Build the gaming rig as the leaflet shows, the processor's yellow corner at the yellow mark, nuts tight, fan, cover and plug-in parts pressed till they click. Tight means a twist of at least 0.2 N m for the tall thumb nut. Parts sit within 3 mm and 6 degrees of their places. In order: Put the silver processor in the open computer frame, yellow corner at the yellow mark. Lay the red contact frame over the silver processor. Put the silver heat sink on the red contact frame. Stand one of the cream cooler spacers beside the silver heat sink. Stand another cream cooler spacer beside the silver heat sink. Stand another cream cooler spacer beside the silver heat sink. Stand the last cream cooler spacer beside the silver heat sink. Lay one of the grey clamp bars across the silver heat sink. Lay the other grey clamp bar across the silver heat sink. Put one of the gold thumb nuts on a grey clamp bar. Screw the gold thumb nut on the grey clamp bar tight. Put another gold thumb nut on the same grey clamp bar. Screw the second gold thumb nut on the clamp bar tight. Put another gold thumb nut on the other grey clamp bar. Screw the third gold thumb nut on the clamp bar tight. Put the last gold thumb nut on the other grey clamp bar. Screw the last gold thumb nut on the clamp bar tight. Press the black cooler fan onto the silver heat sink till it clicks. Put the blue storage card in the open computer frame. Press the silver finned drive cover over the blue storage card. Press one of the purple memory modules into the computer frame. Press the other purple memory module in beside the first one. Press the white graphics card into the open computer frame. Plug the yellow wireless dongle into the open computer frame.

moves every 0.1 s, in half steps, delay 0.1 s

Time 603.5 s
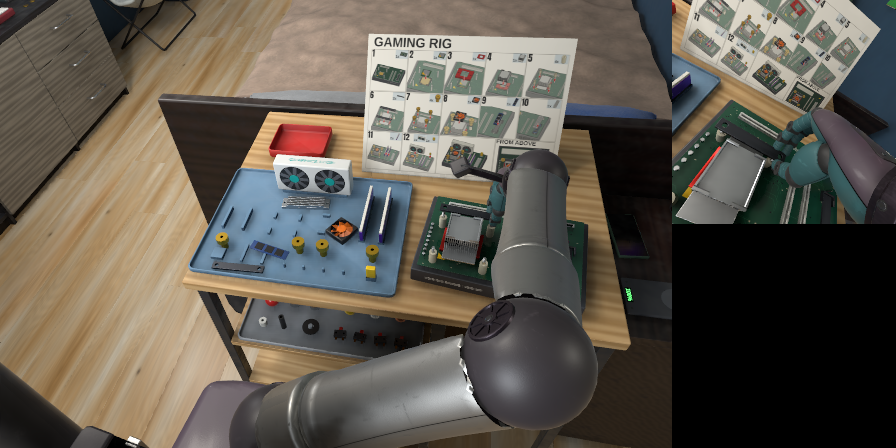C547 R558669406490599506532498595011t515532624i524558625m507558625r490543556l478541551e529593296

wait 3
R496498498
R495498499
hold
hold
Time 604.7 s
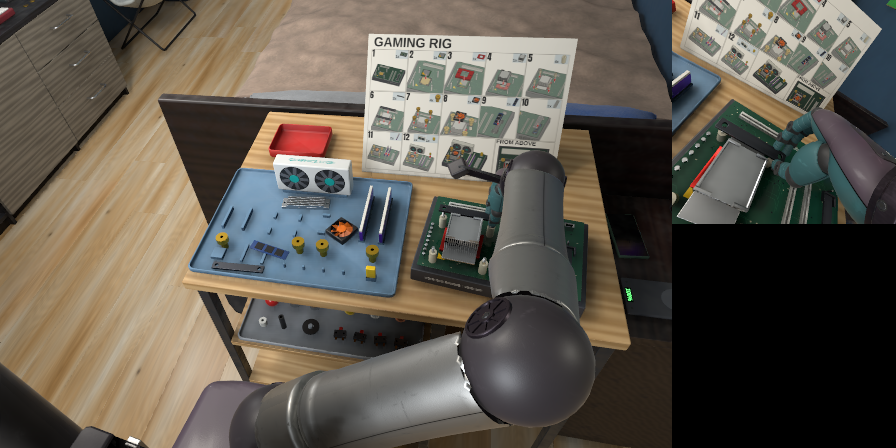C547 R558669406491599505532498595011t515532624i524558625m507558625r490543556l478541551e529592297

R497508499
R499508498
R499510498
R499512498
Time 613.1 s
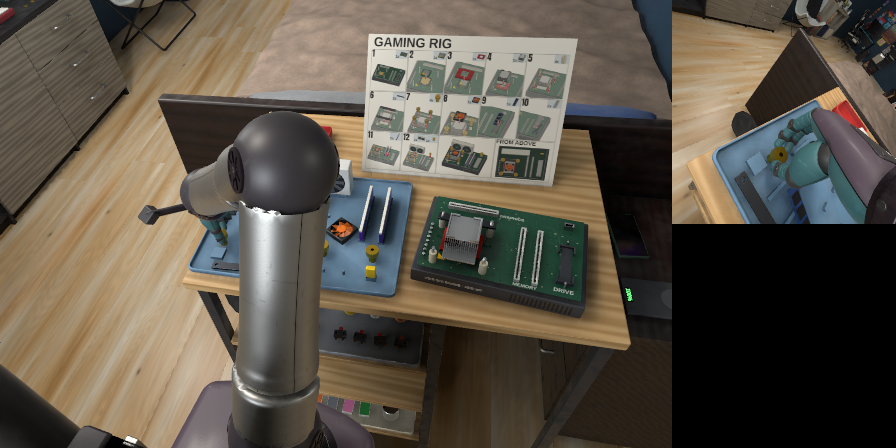C547 R425681416500600500469500595017t515531624i524562625m507563626r490541558l479541553e482574338

Rr499501499l500501498
hold
R506490499
R514478503500498500500r500501499
R535466511500494500500
R564464524500488500500e576514491
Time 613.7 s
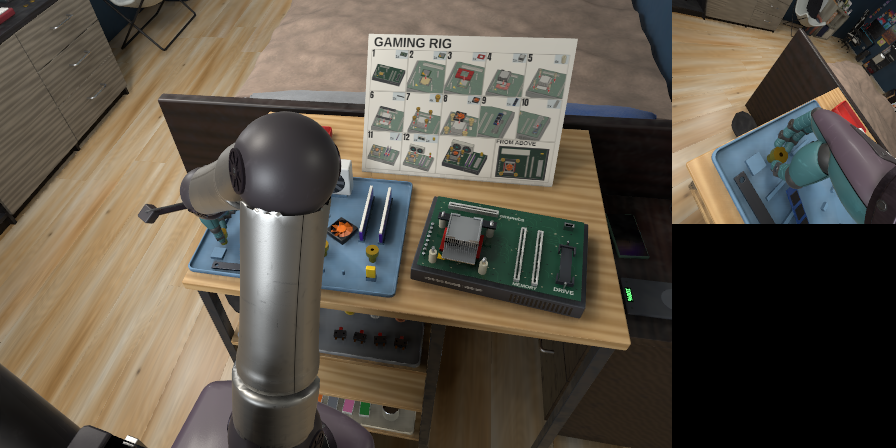C547 R426680416500600500469500595017t515531624i524562625m507563626r490542557l478542551e482574337

R589472535500482500500e608530500
R609484544500478500500e630548510
R612502546502476499500e634564517
R609518544503478501500
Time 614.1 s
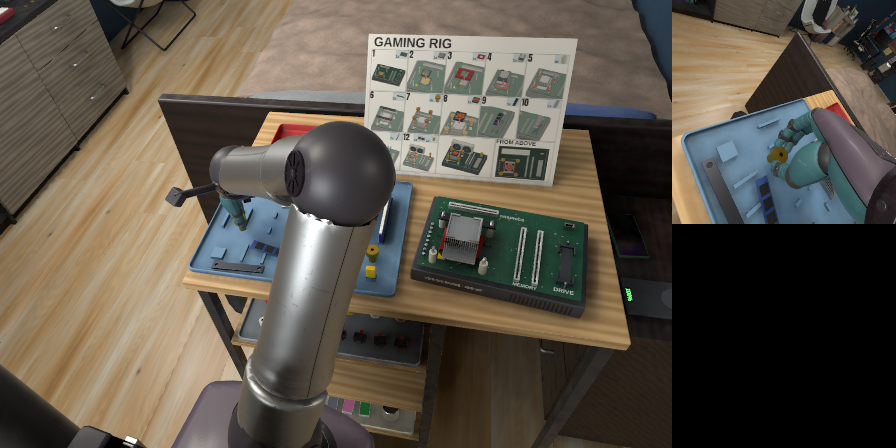C547 R438675421501600500461500592017t515531624i524562625m507563626r490542556l478542551e497578336

R589532535502482499500
R561540524500488500500r500501500
R535536511500492500500t501514496i499494498m499492497
Rt501513496
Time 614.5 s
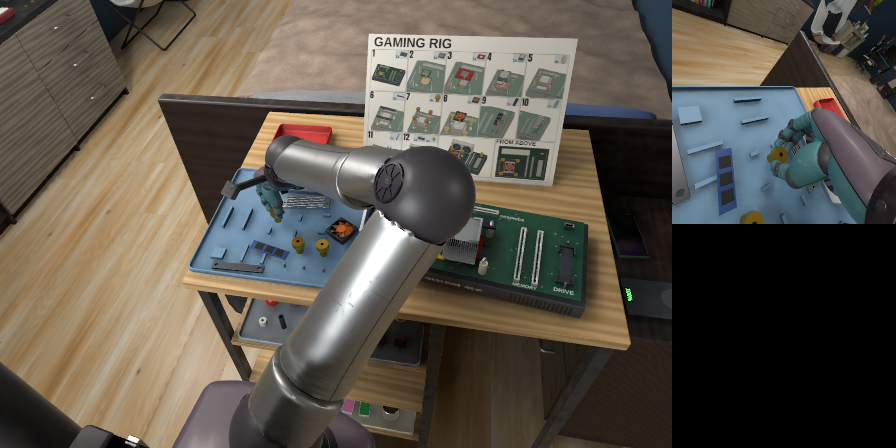C547 R454679428501600501451500587017t515531624i524562625m507563626r490542556l478542551e515589340

hold
R501500497502500499500t501513497
hold
hold
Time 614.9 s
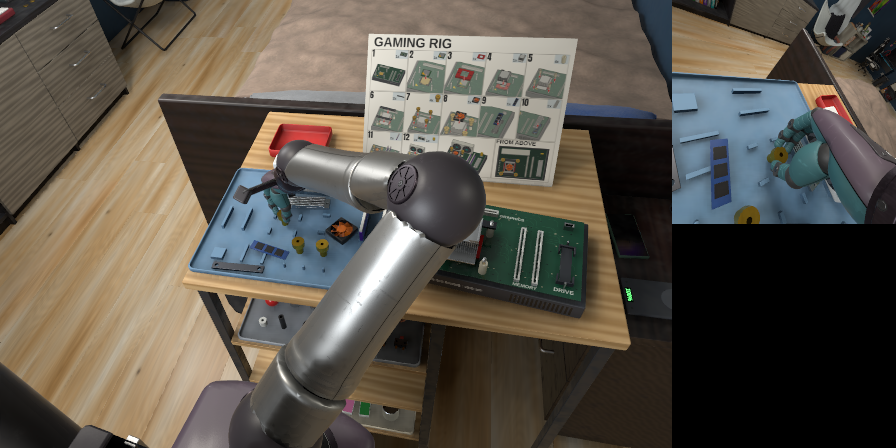C547 R456682429500600501450500586017t515530624i524562625m506562625r490543556l478542551e517591341

R497502499
R497506499499500498500
R497508499
R499506498
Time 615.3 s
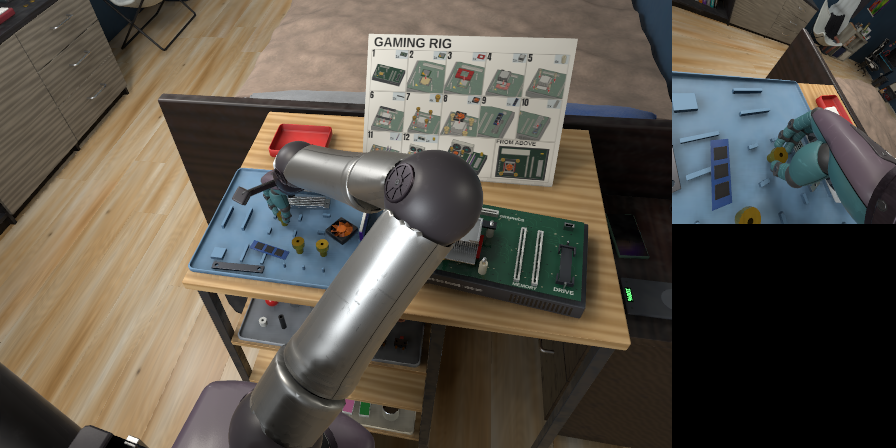C547 R456683429501600501450500586017t515530625i524562625m506562625r490543556l478542551e517591341

R501504497
hold
hold
hold
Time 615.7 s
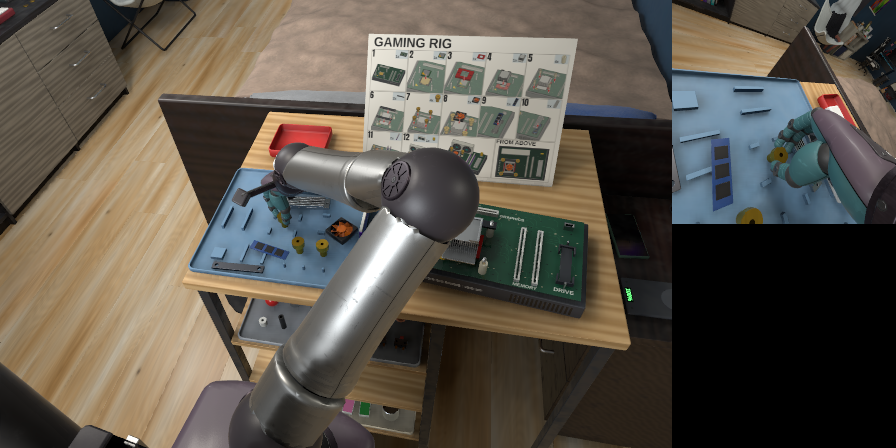C547 R456684429502600501450500586017t515530625i524562625m506562625r490543556l478542551e516591342

Rt500510497i499496499m500495498
R499498498t500503499i500499499m500498499
R499496498t500499500i500501500m500501500
Rt500497500i500503500m500503500
Rt500495500i500505500m500505500
Rt500491499i500509500m500509499r500498503l500499504
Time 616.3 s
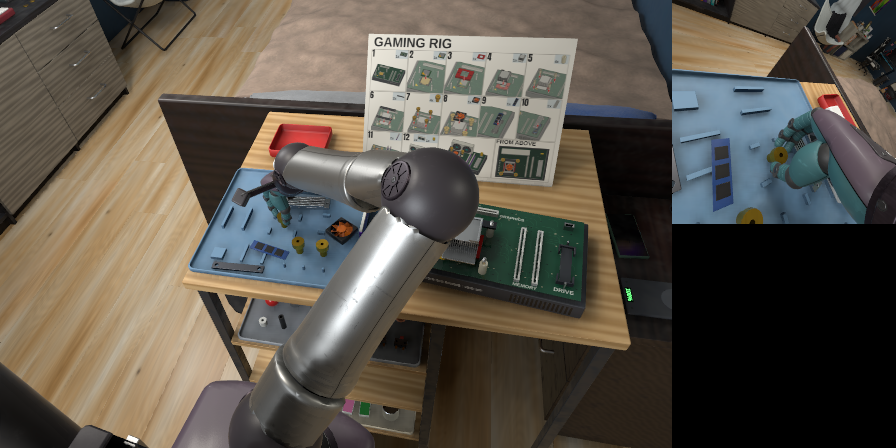C547 R456684429502600501450500586021t515528625i524563625m506564626r490543556l478542551e516591342

Rt500494500m500507500r500499503l500499503
Rt500497500i500504500m500504500r500498507l501498505
R502496499r500500504l500500503
R501484497t500501500r500500504l500500503
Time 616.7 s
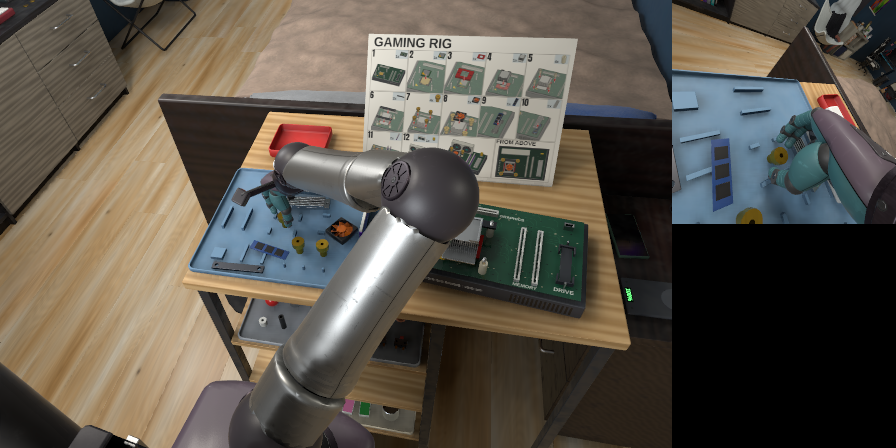C547 R456684429502600501450500586036t515521625i524572625m506572625r490541560l478540554e516591342

R501472497r500500502l500500503
R501474497r500500502l500500502
R502484499
Rr500499501l501499501
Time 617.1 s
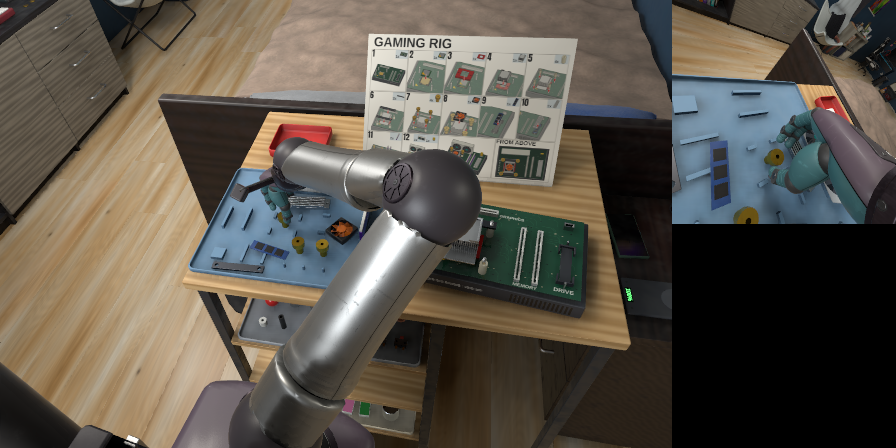C547 R456681429502600501450500586035t515522625i524572625m506572625r490541564l478540558e516590340

Rr500499501l501499501
hold
Rr500500501
Rt500499500i500502501m500499500
Rt500492501i499510502m500490494
Rt500480502i496522502m499475477
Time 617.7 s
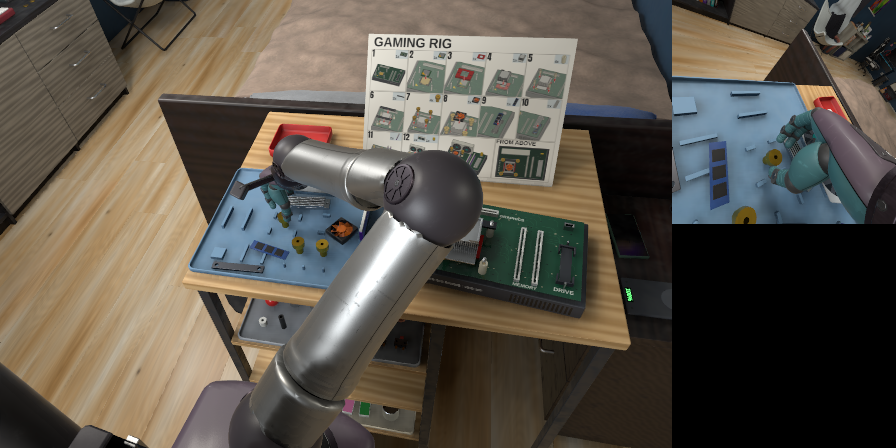C547 R456680429502600501450500586035t515522625i524572625m506572625r490540566l479539559e517590340

Rt500472500i495528499m500475462
Rt500475497i494523496m500485462
Ri495512497m501495476
Rm501498490
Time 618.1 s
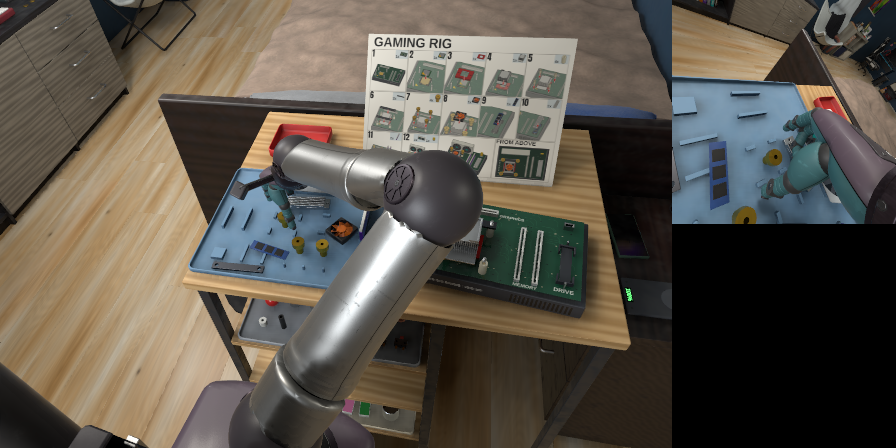C547 R456680429502600501450500586063t515495625i519602625m505545588r490540566l479539559e517590340

Rm500499494
hold
Rt500499500
hold
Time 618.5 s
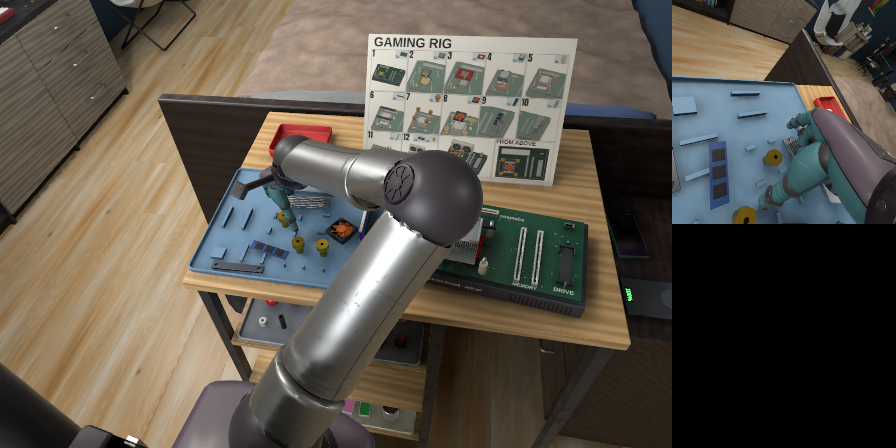C547 R456680429502600501450500586071t515488623i516605624m506543575r490540566l479539559e517590340

hold
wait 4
R498484492501496502500t500513501i499484500
R494472483501490502500i499482498
R484474458505474504500t500514501i500485494
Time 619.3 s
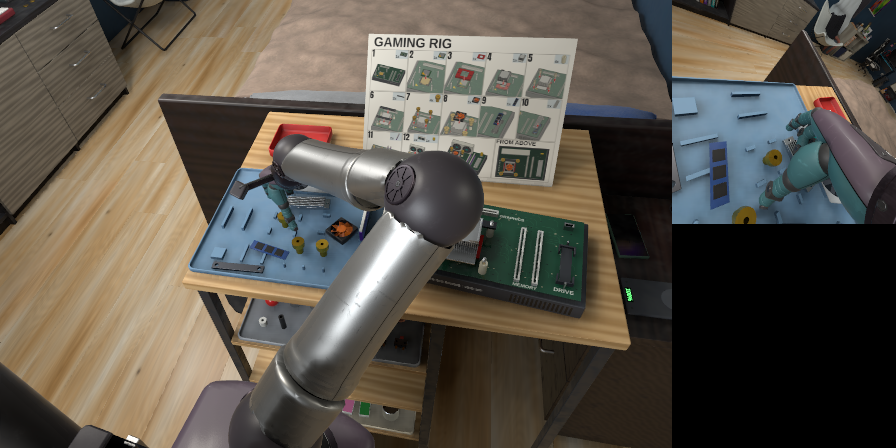C547 R455679429501600501449500586062t515493624i515595625m506543575r490540566l479539559e517590340

R474486434507456507500i501486483e577554472
R464504410509440511500t500503497i501489486e604590474
R462514399510430513500t500506493i501490491e613620482
R461526397511430514500t501511485i501497498e605634492
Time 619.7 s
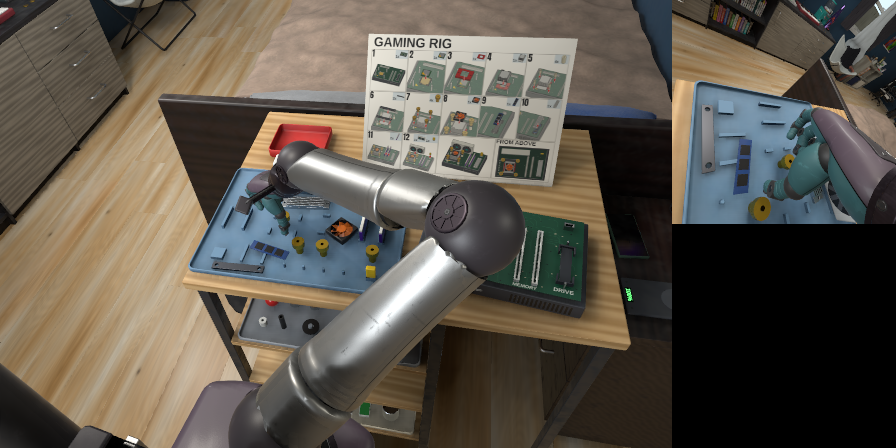C547 R451677418496600504429494570040t515505624i516577608m506543575r490540566l479539559e527597335

R463536405509436515500t501511484i501496499
R471544429506450513500t501509489
R479546454502466508500t500503499i500499500
R490534476t500505499i501492498m500500498r500500499l500500499
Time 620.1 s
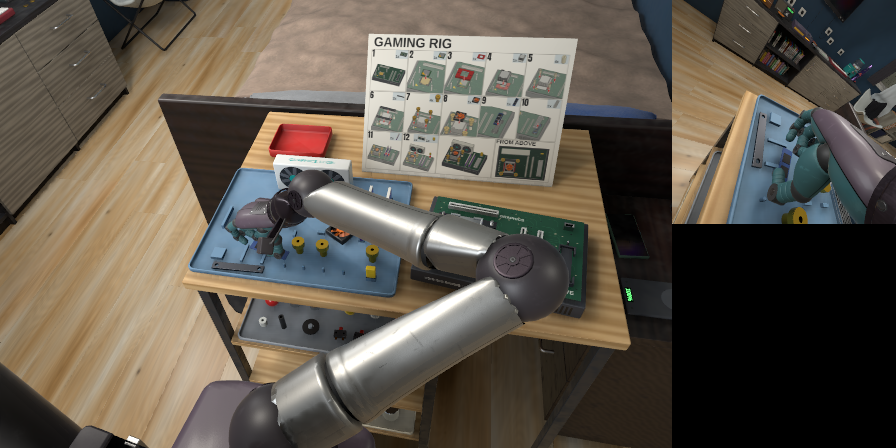C547 R445683404487599507410485541025t516518607i517572607m506543575r490540566l479539559e542618334

Rt500503499i500499501m500500499r500499500l500500501
Rt500503498i501495499r500500499l500500499
Rt500502499i499504501r500500501l500500501
R499500498
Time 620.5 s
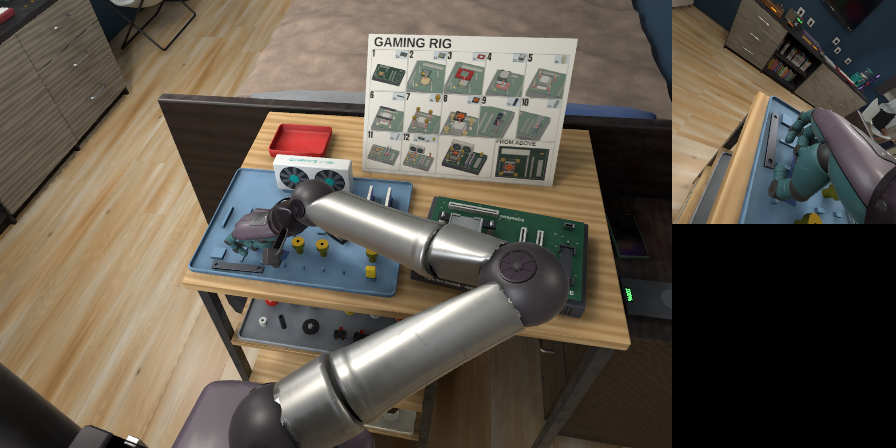C547 R444686402486599506408484537019t516522607i518568607m506543574r490540566l479539559e544623336

Ri499503501
R499506498
R501520497
R501532497
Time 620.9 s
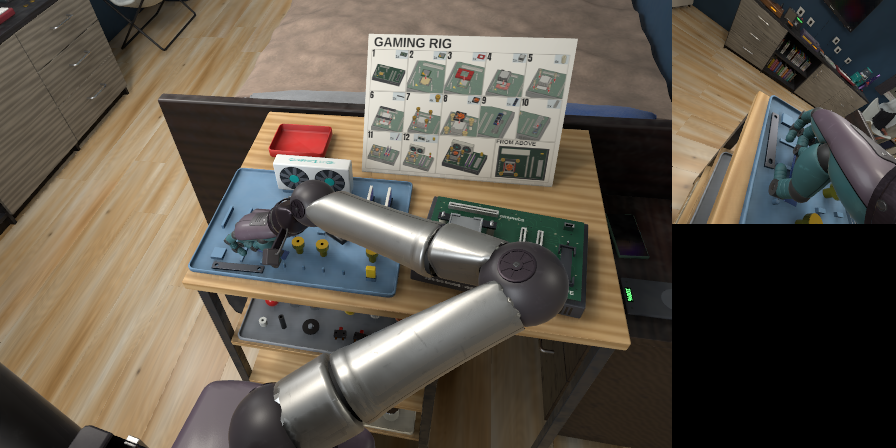C547 R444687402486599506408484537020t516523607i517571608m506543574r490540567l478539560e544623336

R501534497
R501528497
hold
hold
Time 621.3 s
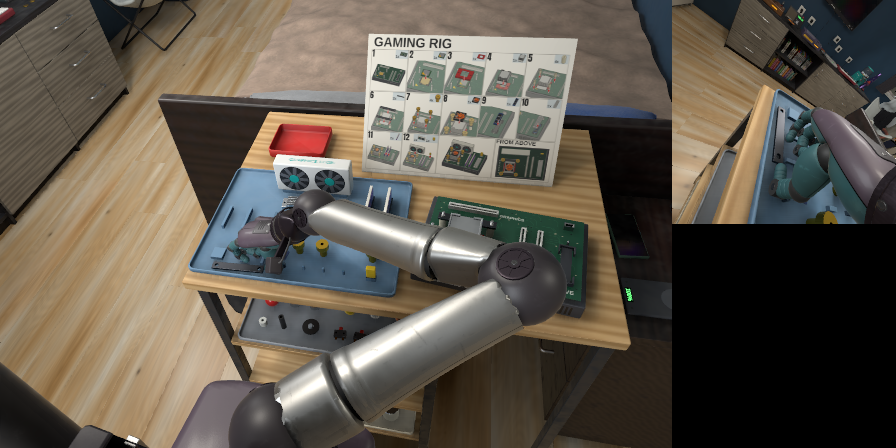C547 R444692401486599506408484537020t516523607i517571608m506543574r490540567l478539560e544625337

R499500498
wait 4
R499500498
hold
hold
R489500505
R477500509t501499500
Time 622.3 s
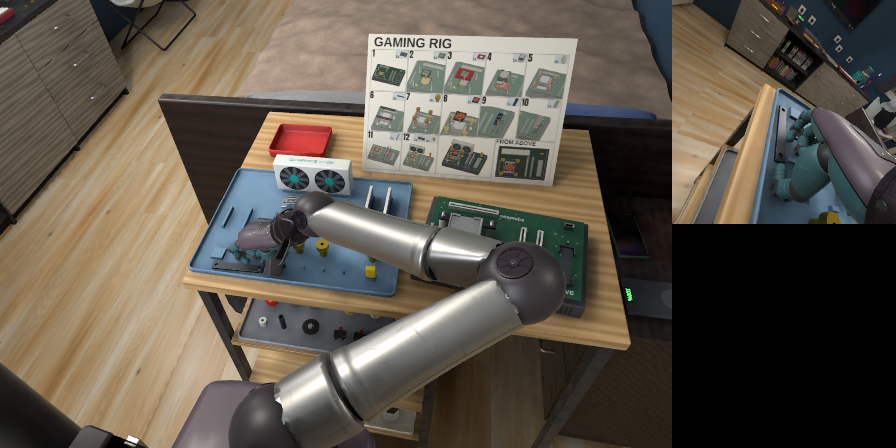C547 R444693401486599506408485537020t516523607i517571608m506543574r490540567l478539560e544625337

R468500513
R465500512
R466500509
R465500507
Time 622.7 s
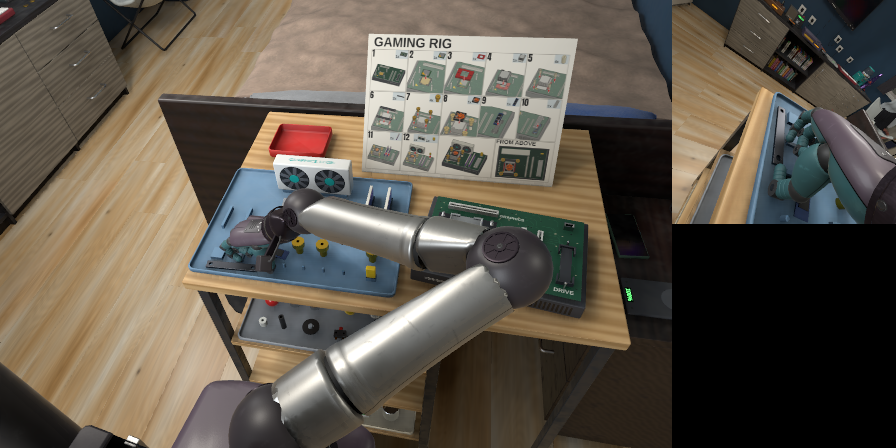C547 R439693403486599506408485537021t517522606i517571608m506543574r490540567l478539560e541623342

R465500507e478490530
R466500506t500501500e480492529
R476500503
hold
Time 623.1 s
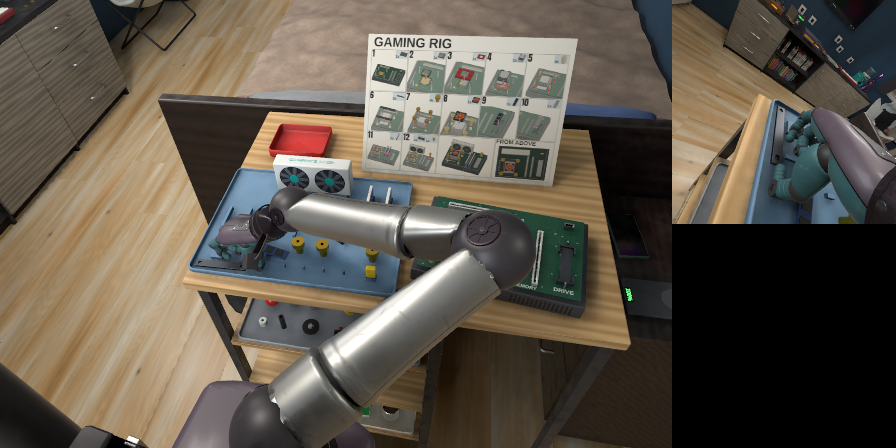C547 R433693405486599506408485537021t517522606i517571608m506543574r490540567l478539560e538621347

hold
R499500498
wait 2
R499502494500490500500
R498502489500480500500
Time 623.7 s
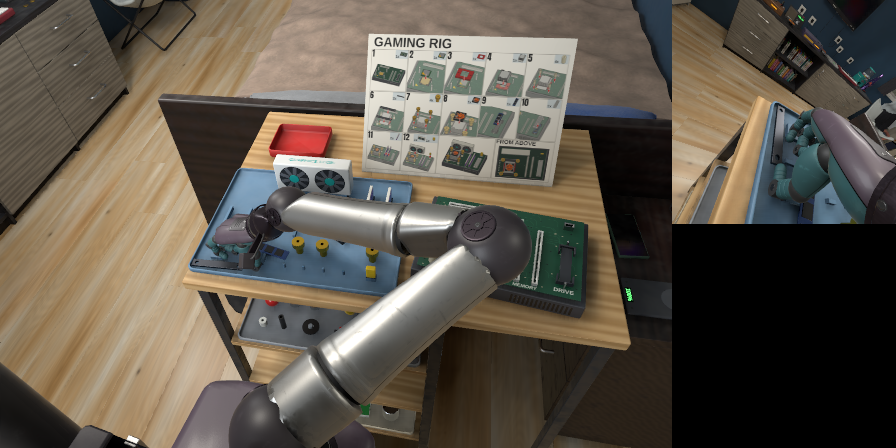C547 R432693405486599506408485537020t517522606i517571608m506543574r490540567l478539560e537620348

R498502489501478502500
hold
hold
hold
